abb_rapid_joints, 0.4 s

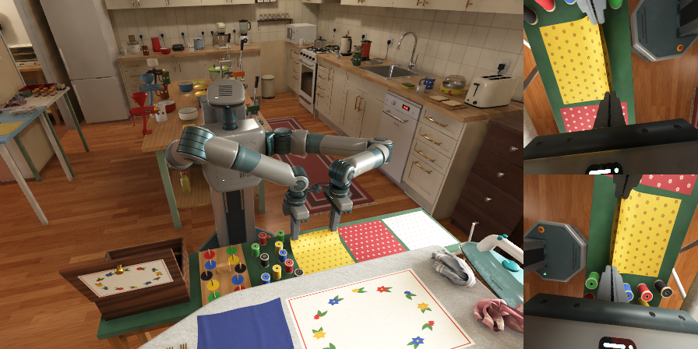R joints 123 -6 -118 93 -55 62 -6, 505 139 853, 0 0 -100, 100 -2 0, 2. L joints 93 57 -81 121 97 -99 -27, 507 299 852, 0 -1 -100, -100 2 0, 2. Torso joints 522. Base. Camera 1230 -177 1633, -81 22 -54, 28 96 -3
T_ROB_R: MoveAbsJ [123.1,-6.3,-117.5,93.4,-54.6,61.5,-6.4], vmax, fine, tool0;
T_ROB_R: g_MoveTo 1.7;
T_ROB_L: MoveAbsJ [92.9,57.3,-80.9,120.5,97.2,-98.8,-27.2], vmax, fine, tool0;
T_ROB_L: g_MoveTo 1.7;
Set_torso [522.4];
Set_base [0.0,0.0,0.0];

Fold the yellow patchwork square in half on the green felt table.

T_ROB_R: MoveAbsJ [121.5,-5.9,-117.1,86.0,-53.7,66.1,-12.3], vmax, fine, tool0;
T_ROB_R: g_MoveTo 0.0;
T_ROB_L: MoveAbsJ [93.4,53.8,-79.8,112.7,96.8,-100.7,-31.4], vmax, fine, tool0;
T_ROB_L: g_MoveTo 0.0;
Set_torso [526.4];
